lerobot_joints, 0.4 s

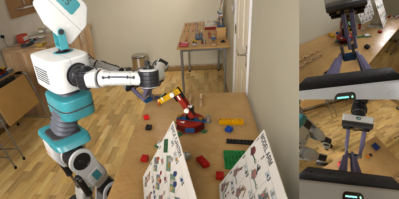R joints 93 62 -101 103 -58 60 -60, 442 -169 941, -2 61 -80, 100 0 -3, 10. L joints 72 22 -96 86 131 -24 115, 461 -155 906, 0 -90 -43, -100 0 0, 53. Torso joints 363. Base. Camera -475 -1376 1607, 56 72 -42, 75 -65 -10
{"right_j1.pos": 93.0, "right_j2.pos": 62.1, "right_j3.pos": -101.3, "right_j4.pos": 103.5, "right_j5.pos": -57.7, "right_j6.pos": 60.2, "right_j7.pos": -59.5, "right_grip.pos": 8, "left_j1.pos": 71.7, "left_j2.pos": 21.8, "left_j3.pos": -95.9, "left_j4.pos": 86.1, "left_j5.pos": 130.8, "left_j6.pos": -24.4, "left_j7.pos": 114.8, "left_grip.pos": 42, "t1.pos": 363.1, "forward.pos": 0.0, "left.pos": 0.0, "turn_left.pos": 0.0}

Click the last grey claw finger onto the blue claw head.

{"right_j1.pos": 91.8, "right_j2.pos": 61.9, "right_j3.pos": -101.8, "right_j4.pos": 103.5, "right_j5.pos": -58.5, "right_j6.pos": 58.8, "right_j7.pos": -59.9, "right_grip.pos": 5, "left_j1.pos": 71.7, "left_j2.pos": 21.8, "left_j3.pos": -95.8, "left_j4.pos": 86.2, "left_j5.pos": 130.9, "left_j6.pos": -24.5, "left_j7.pos": 114.7, "left_grip.pos": 37, "t1.pos": 363.0, "forward.pos": 0.0, "left.pos": -0.1, "turn_left.pos": 0.0}
